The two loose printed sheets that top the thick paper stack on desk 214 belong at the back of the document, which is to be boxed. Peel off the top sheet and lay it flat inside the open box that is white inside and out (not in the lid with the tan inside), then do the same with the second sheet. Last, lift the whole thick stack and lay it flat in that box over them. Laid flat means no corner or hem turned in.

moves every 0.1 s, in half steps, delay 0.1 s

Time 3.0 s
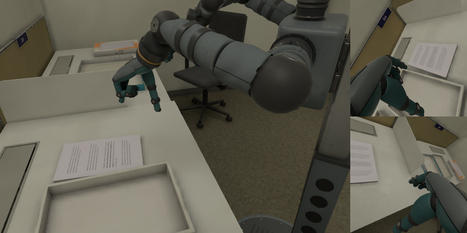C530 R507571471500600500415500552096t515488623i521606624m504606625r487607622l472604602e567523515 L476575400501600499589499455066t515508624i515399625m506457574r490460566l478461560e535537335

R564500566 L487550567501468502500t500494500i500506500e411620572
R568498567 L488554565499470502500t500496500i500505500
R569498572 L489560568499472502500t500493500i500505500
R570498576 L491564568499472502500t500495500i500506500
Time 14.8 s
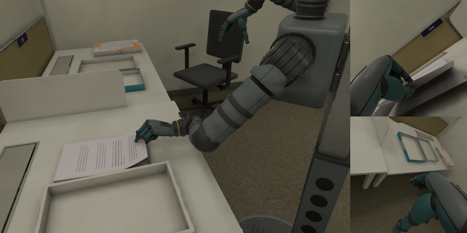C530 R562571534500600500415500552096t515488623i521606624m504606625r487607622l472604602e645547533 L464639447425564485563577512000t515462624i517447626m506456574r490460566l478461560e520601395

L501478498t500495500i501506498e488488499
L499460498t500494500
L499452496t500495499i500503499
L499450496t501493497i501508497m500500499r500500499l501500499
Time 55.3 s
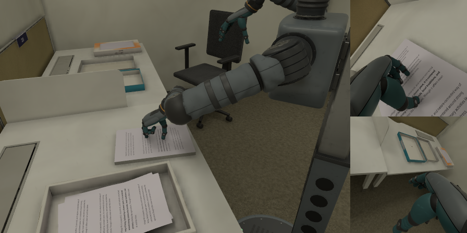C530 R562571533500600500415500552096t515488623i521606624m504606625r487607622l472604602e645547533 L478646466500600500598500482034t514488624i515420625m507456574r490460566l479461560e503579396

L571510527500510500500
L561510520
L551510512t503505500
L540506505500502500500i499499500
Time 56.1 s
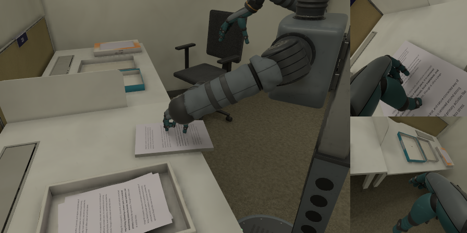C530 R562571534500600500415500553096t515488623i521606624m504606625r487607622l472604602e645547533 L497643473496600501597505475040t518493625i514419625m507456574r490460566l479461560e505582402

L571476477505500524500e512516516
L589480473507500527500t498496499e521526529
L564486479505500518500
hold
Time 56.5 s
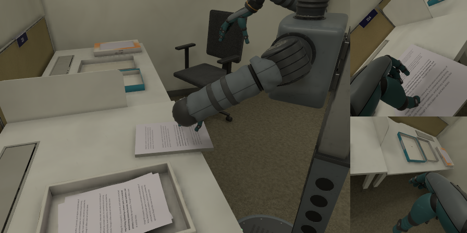C530 R562571534500600500415500552096t515488623i521606624m504606625r487607622l472604602e645547533 L512638469478597506594523475034t515487624i515419625m507456574r490460566l479461560e508586404

L503500497
hold
L502500499499500502500t500498500i500502500
L512502503500498506500t500494500i500507500m500500499
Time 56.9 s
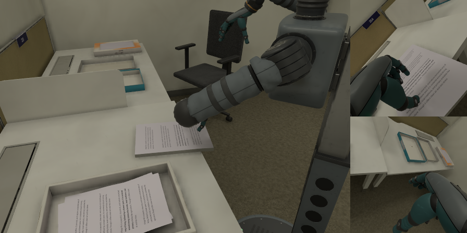C530 R562571534500600500415500552096t515488623i521606624m504606625r487607622l472604602e644547533 L513637468477597506594524476034t515487624i515419625m507456574r490460566l479461560e509587405

L523502509502496509500t500499500i500501500m499500500
L528502512503494511500i500499500
L532502518505496512500i500498500e537536525
L532500520505498512500e569576491
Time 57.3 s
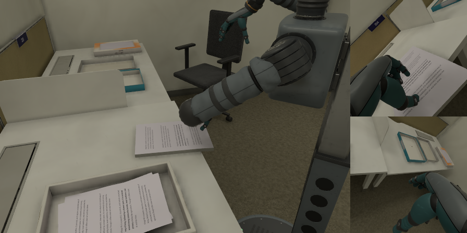C530 R562571534500600500415500553096t515488623i521606624m504606625r487607622l472604602e645547533 L518638471469595507593531479031t515485624i515421625m506457574r490460566l479461560e512590411

L532504513503496518500t500497500i500503500m501500500e604600471
L540512507505492526500t500499500i500501500e614586487
L545514509507492533500e594554506
L542516506508496538500e571530512
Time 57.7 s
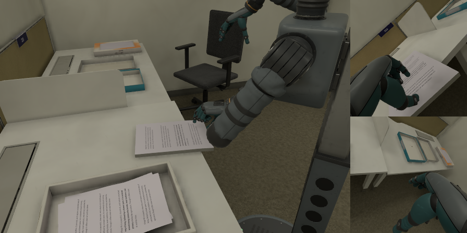C530 R562571533500600500415500552096t515488623i521606624m504606625r487607622l472604602e645547533 L525639474455589508587546484029t515484624i515423625m507456574r490460566l479461560e532608409

L533520501508500538500e559520506
L526526497507502535500e554518501
L514536496506502529500e551516496
L497550495505500520500e548514493
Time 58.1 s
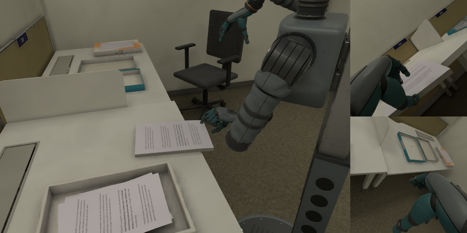C530 R562571534500600500415500552096t515488623i521606624m504606625r487607622l472604602e644547534 L531644475432573512572569487029t515484624i515422625m507456574r490460566l479461560e546613410

L479548494502500513500e534510491
L464524494e510504486
L458504494502496501500e498502485
L459496492500494500500e495502490
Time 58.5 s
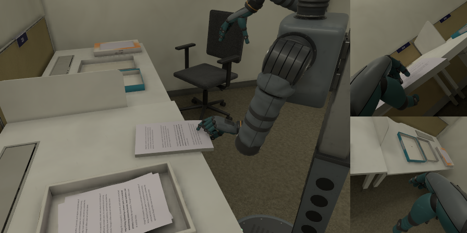C530 R562571534500600500415500552096t515488623i521606624m504606625r487607622l472604602e644547534 L524651475426567512566575489029t515484624i515422625m507456574r490460566l479461560e553615407

L471494492500492500500t500498500i500503500e497500497
L485492494500490500500t501490499i501509499m500500498r500500499l500500498e507500506
L495488496500486500500t500495500i500504500m499500500r500501500l501500500e515500515
L499486496500482500500t501488498i501511498m500500499r500500499l500500499
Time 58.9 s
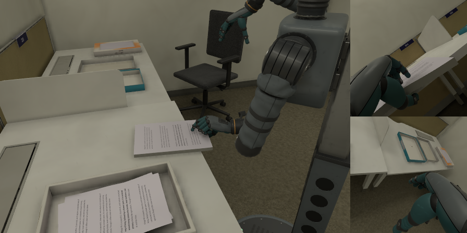C530 R562571534500600500415500552096t515488623i521606624m504606625r487607622l472604602e644547534 L520650473426567507566575493022t516480624i516428625m507456573r490460565l479461559e553616407

L499484498500476500500t499500501i499500501m500500501r500500501l500500501
L500484500500476500500t499498501i499501501
L502488501502484501500t500495499i500505499r499500500
Lt502477494i503522493m500500497r500500497l500500498
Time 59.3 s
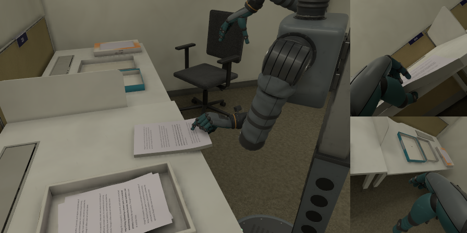C530 R562571534500600500415500553096t515488623i521606624m504606625r487607622l472604602e644547534 L520647473426567494566575505017t515476624i515432625m506457574r490460566l478461560e557615414

Lt500499500i500499500m500500501r500500501l501500500
Lm500500501r500500501
Lt501491498i501507498m500500501r500499500l501500500
Lt503472490i504526490m500500497r500500497l500500498
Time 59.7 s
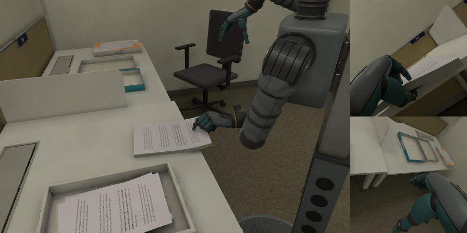C530 R562571534500600500415500552096t515488623i521606624m504606625r487607622l472604602e644547534 L520647473425566494566575505011t515473624i516436624m506457574r490460566l479461559e557615414

Lt504461482i506536482r500500497l500500497
Lt500494499i499502500m500500501r500500501l500500501
Lt502479493i502517494m500500499r500500499l500499500
Lt504464484i505531484m500500497r500500497l500499498
L493484496t505461481i507534481r500500497
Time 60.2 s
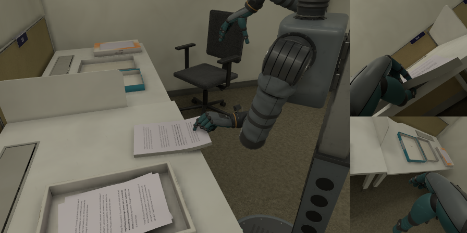C530 R562571534500600500415500552096t515488623i521606624m504606625r487607622l472604602e644547534 L520647473425566494566575505006t515469623i516440624m507457572r490459564l479460558e557615414

L483454495499500502500m500500497r500500497l501500498
L474434495498500506500m500500497r500500497l501499498
L473428494500500508500m500500497l500499498
L473428494500500508500t505461481i507534481m500500497r500499497l500500498e482498491
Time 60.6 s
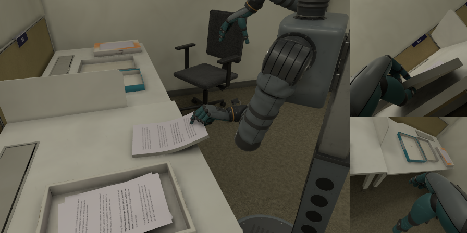C530 R562571534500600500415500553096t515488623i521606624m504606625r487607622l472604602e644547534 L516636473424565494565576504005t515468623i516440624m506455569r490459560l479459554e553615412

L474428495500500508500m500500497l500500498e498502491
L481442495r500499498l500499498e504502495
L491470495t505460480i507535480m500500497e502500501
L499492498r499499499
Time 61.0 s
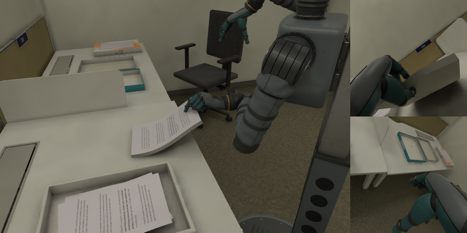C530 R562571534500600500415500552096t515488623i521606624m504606625r487607622l472604602e644547533 L511623472422563494563578504006t515468623i516440624m506454568r490458557l478458552e551615409

Lm500500497r499499499l500500499
L502498499501500504500
Lr500499499
hold
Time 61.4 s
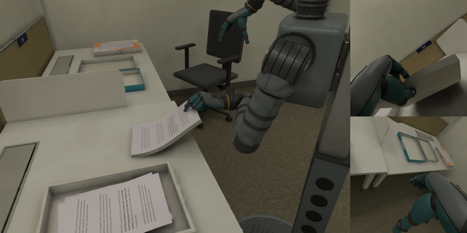C530 R562571534500600500415500552096t515488623i521606624m504606625r487607622l472604602e644547533 L511623472422562494562579504007t515468623i516441625m506453567r490457556l478458551e552615409

hold
L495488496
L488476497499500504500e502500501
L483466495e506502500
L476460495501500504500
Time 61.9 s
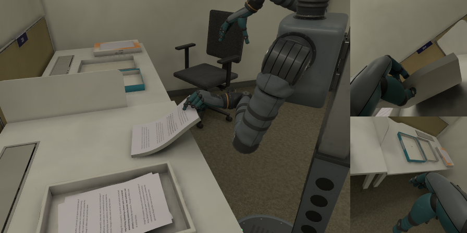C530 R562571534500600500415500552096t515488623i521606624m504606625r487607622l472604602e645547533 L509621472421561494561579504007t515468623i516441625m506453567r490457556l478458551e551615409

L466450494
L456442494500500506500
L446434491i507535479
L438430491
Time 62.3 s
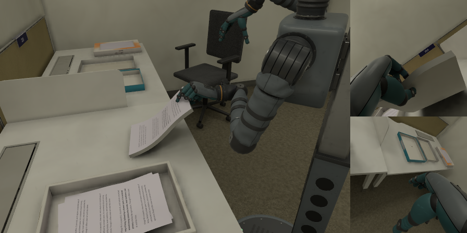C530 R562571534500600500415500552096t515488623i521606624m504606625r487607622l472604602e644547533 L502611471420560494560580504007t515468623i516441625m506453567r490457556l478458551e548614409

L432432491499500504500
L426436489
L424440489501500504500e439472501
L424440489e437468501
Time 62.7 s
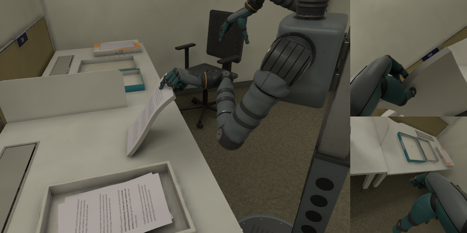C530 R562571534500600500415500552096t515488623i521606624m504606625r487607622l472604602e645547533 L484595469420560493559580504007t515469623i516441625m506453567r490457556l478458551e535609410

L428438490t505459480e448470506
L436434492e457470511
L446432491i507534480m500501498e461470512
L453434491t505456479e464470510
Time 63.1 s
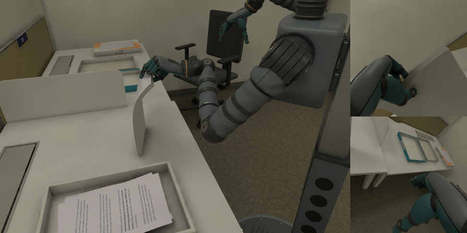C530 R562571534500600500415500552096t515488623i521606624m504606625r487607622l472604602e645547533 L470584468420559493559580504008t516471624i516443624m506453567r490457556l478458551e527604411

L462438489i507533480
L469444485t505455478
L477450479
L483456472501498504500i507534480
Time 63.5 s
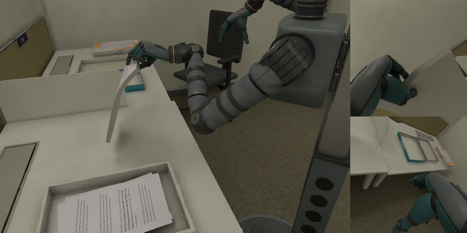C530 R562571534500600500415500552096t515488623i521606624m504606625r487607622l472604602e645547533 L461571466420559493559581504008t516471625i516443624m506452566r490457556l478458551e520598413

L482468462
L478478452499496502500i507534479
L475486443499496502500t505454477
L471492434501496502500i507534479
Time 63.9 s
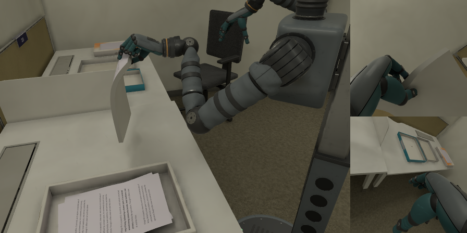C530 R562571534500600500415500552096t515488623i521606624m504606625r487607622l472604602e645547533 L455564457420559492559581505008t516471625i516444624m506452566r490457556l478458551e516596407

L468496422502494501500
L466496415500492500500
L465494411499492502500
L464494407499494502500
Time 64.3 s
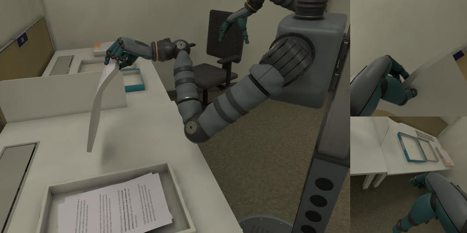C530 R562571533500600500415500552096t515488623i521606624m504606625r487607622l472604602e645547533 L448564442421560489560580508008t515471625i516444624m506453566r490457556l478458551e516597398

L465494403500494500500
L466494401500492500500
L468494401500492500500e505486433
L469496404500494500500
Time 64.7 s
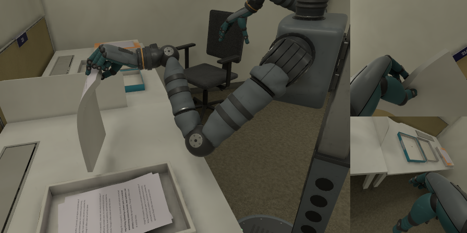C530 R562571533500600500415500552096t515488623i521606624m504606625r487607622l472604602e645548533 L440563421422561485560579511008t515472625i517445624m506452566r490457556l478458551e516596384

L473496407502494501500t506453477
L476496410500494500500
L483498414500496500500
L490500418501498498500i507534479
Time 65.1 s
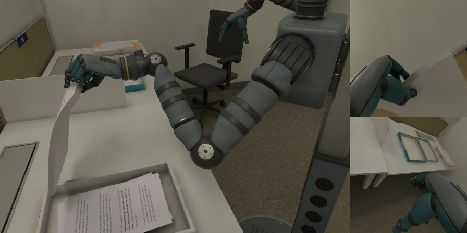C530 R562571533500600500415500552096t515488623i521606624m504606625r487607622l472604602e645547533 L433563400424563483561578514008t515472625i517445624m506453566r490457556l478458551e519593370

L497502422501498498500
L504504428
L507508438500498500500e530494461
L512508445500498500500t506452476e528496468
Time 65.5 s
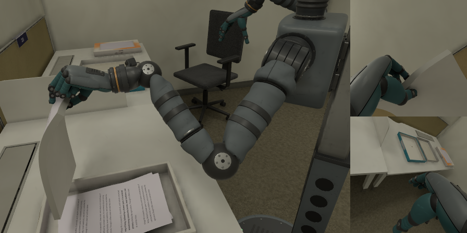C530 R562571533500600500415500552096t515488623i521606624m504606625r487607622l472604602e645547533 L431566381426565482563576515008t515472625i517445624m506453566r490457556l478458551e527591356

L513508456500498500500
L514508465
L514506473500498500500
L513502483
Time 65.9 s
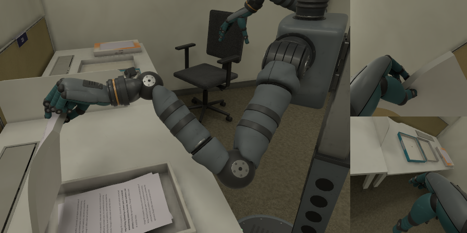C530 R562571533500600500415500552096t515488623i521606624m504606625r487607622l472604602e645547533 L433568372427566482564575516008t515472625i517446624m506453566r490457556l478458551e532592353

L509498492498500499500
hold
hold
hold
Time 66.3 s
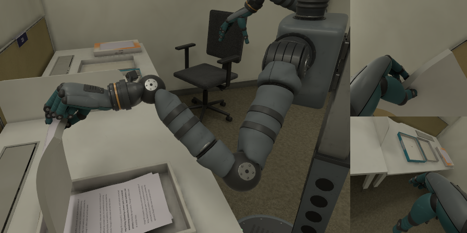C530 R562571533500600500415500552096t515488623i521606624m504606625r487607622l472604602e645547533 L434570370428567482565574516008t515472625i517446624m506453566r490457556l478458551e533592352

hold
hold
L508494502
hold
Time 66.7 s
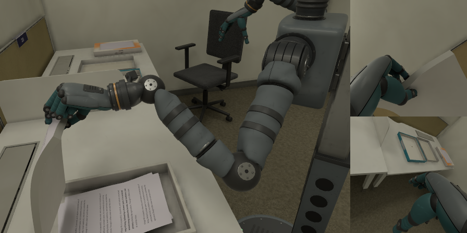C530 R562571533500600500415500552096t515488623i521606624m504606625r487607622l472604602e645547533 L434570370428567482565574516008t515472625i517446624m506453566r490457556l478458551e533592352

L506494502
hold
hold
hold
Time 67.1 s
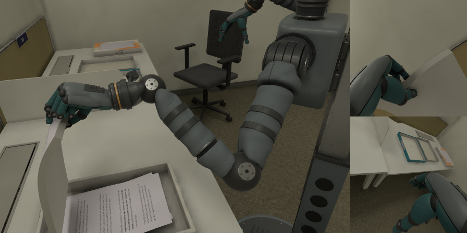C530 R562571533500600500415500553096t515488623i521606624m504606625r487607622l472604602e645547533 L434569370428567482565574516008t515472625i517446624m506453566r490457556l478458551e533592352

hold
hold
hold
hold
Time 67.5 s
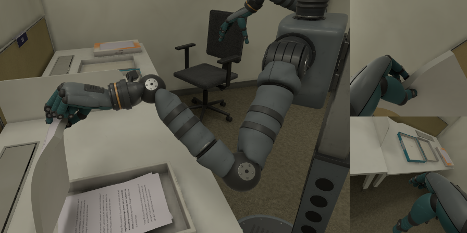C530 R562571533500600500415500552096t515488623i521606624m504606625r487607622l472604602e645547533 L434569370428567482565574516008t515472625i517446624m506453566r490457556l478458551e533592352

hold
hold
hold
hold
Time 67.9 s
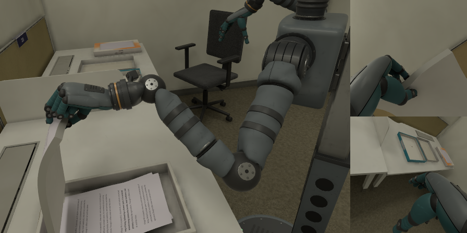C530 R562571533500600500415500552096t515488623i521606624m504606625r487607622l472604602e645547533 L434569370428567482565574516008t515472625i517446624m506453566r490457556l478458551e533592352

hold
hold
hold
hold
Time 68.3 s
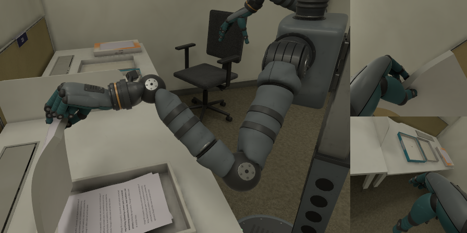C530 R562571533500600500415500552096t515488623i521606624m504606625r487607622l472604602e645547533 L434569370428567482565574516008t515472625i517446624m506453566r490457556l478458551e533592352

hold
hold
hold
hold
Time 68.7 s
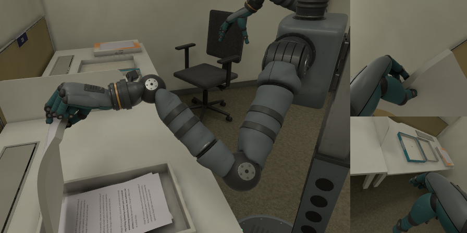C530 R562571533500600500415500553096t515488623i521606624m504606625r487607622l472604602e645547533 L434569370428567482565574516008t515472625i517446624m506453566r490457556l478458551e533592352

hold
hold
hold
hold
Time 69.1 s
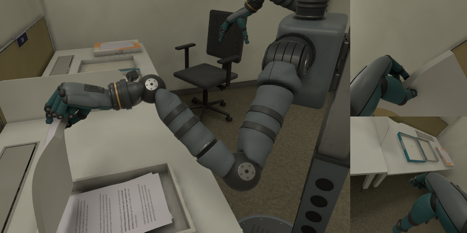C530 R562571533500600500415500552096t515488623i521606624m504606625r487607622l472604602e645547533 L434569370428567482565574516008t515472625i517446624m506453566r490457556l478458551e533592352

hold
hold
hold
hold
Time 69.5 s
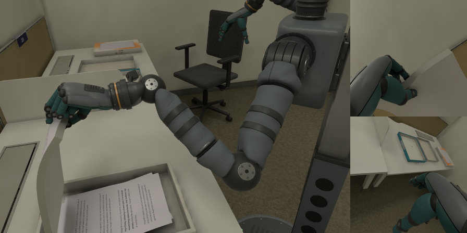C530 R562571533500600500415500552096t515488623i521606624m504606625r487607622l472604602e645547533 L434569370428567482565574516008t515472625i517446624m506453566r490457556l478458551e533592352

hold
hold
hold
hold
